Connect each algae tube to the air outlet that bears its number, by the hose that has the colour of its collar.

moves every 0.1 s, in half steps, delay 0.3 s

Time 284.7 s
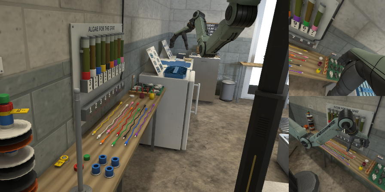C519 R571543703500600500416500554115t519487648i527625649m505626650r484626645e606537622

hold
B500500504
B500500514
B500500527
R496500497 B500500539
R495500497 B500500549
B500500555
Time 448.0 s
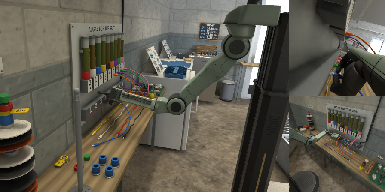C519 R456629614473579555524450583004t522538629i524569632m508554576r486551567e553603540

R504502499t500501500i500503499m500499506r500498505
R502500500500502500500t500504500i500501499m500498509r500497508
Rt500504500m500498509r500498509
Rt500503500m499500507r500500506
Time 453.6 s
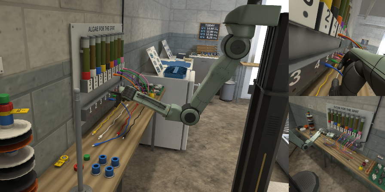C519 R464625594460582541509459591018t522530629i523582630m508552589r487548580e569614533

R484526409484468499500
R484528409484468501500
R484530409484468501500
R484530409484468501500
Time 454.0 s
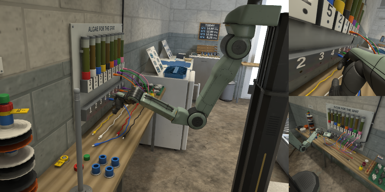C519 R462629572454586521486469594017t522530629i523582630m508552589r487548580e577617530

R482530410484468499500
R482530410484468499500
R482530410482468498500
R483530413480468496500
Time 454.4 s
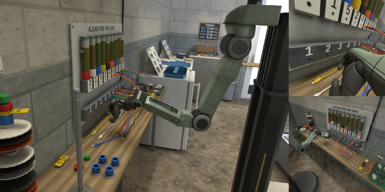C519 R458636551451587499463480591017t522530629i523582630m508552589r487548580e583619527

R480534418480470496500
R476540428483474494500
R475542454489482496500
R475540481494490499500
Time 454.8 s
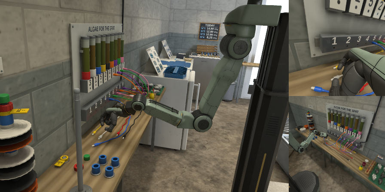C519 R454643528457587474440494580017t522530629i523582630m508552589r487548580e583619526

R484526497496496499500
hold
R500500502
hold
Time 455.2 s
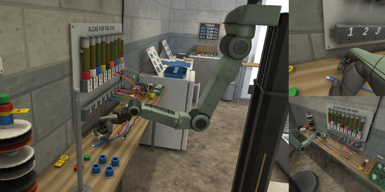C519 R450651521462586466433499574017t522530629i523582630m508552589r487548580e580618526

R500504500t500501500i500498500
R496518497500496500500t500504500i500495500
R495532497500490500500t500504500
R493538496500490500500t500504500i500495500
